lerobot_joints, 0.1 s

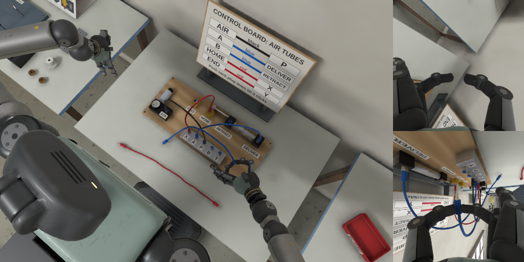R joints 74 83 -124 126 3 6 -42, 415 -187 154, 44 74 -51, -88 48 -6, 6, tips 0 -13 129, 23 78 145, 0 10 131, -23 80 144. L joints 94 86 -98 129 -74 -36 -18, 479 462 245, 50 28 -82, 68 46 57, 18, tips 0 19 129, 23 -100 131, 0 -16 130, -23 -102 129. Torso joints 878. Base. Camera 177 -206 1182, 23 19 -95, 60 -80 -1
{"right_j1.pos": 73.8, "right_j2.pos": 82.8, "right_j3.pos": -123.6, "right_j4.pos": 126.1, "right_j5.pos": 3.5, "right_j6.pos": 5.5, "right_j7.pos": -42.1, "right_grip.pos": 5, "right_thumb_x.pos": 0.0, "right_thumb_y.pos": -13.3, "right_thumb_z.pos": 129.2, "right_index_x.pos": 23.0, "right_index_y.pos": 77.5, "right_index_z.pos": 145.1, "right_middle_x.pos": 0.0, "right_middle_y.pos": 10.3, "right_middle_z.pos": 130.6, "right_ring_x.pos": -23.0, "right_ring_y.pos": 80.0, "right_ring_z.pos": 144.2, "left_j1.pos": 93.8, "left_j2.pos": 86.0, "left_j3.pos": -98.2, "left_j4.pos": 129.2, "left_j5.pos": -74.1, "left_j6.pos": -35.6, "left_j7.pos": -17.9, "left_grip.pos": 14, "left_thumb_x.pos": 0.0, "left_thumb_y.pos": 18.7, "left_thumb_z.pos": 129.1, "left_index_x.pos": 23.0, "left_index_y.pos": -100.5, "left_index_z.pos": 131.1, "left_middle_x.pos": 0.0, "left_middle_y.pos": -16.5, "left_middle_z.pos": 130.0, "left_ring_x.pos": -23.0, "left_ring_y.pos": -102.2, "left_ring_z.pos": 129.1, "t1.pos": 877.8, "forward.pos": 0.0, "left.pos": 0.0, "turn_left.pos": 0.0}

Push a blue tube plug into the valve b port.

{"right_j1.pos": 63.6, "right_j2.pos": 72.5, "right_j3.pos": -121.5, "right_j4.pos": 121.7, "right_j5.pos": 18.0, "right_j6.pos": 6.7, "right_j7.pos": -40.2, "right_grip.pos": 0, "right_thumb_x.pos": 0.0, "right_thumb_y.pos": 1.0, "right_thumb_z.pos": 119.6, "right_index_x.pos": 23.0, "right_index_y.pos": 78.1, "right_index_z.pos": 144.8, "right_middle_x.pos": 0.0, "right_middle_y.pos": -11.8, "right_middle_z.pos": 114.6, "right_ring_x.pos": -23.0, "right_ring_y.pos": 79.0, "right_ring_z.pos": 144.4, "left_j1.pos": 93.8, "left_j2.pos": 86.1, "left_j3.pos": -98.2, "left_j4.pos": 129.3, "left_j5.pos": -74.0, "left_j6.pos": -35.6, "left_j7.pos": -18.0, "left_grip.pos": 14, "left_thumb_x.pos": 0.0, "left_thumb_y.pos": 18.4, "left_thumb_z.pos": 128.3, "left_index_x.pos": 23.0, "left_index_y.pos": -103.1, "left_index_z.pos": 128.6, "left_middle_x.pos": 0.0, "left_middle_y.pos": -17.2, "left_middle_z.pos": 129.6, "left_ring_x.pos": -23.0, "left_ring_y.pos": -102.3, "left_ring_z.pos": 129.0, "t1.pos": 877.8, "forward.pos": 0.0, "left.pos": 0.0, "turn_left.pos": 0.0}
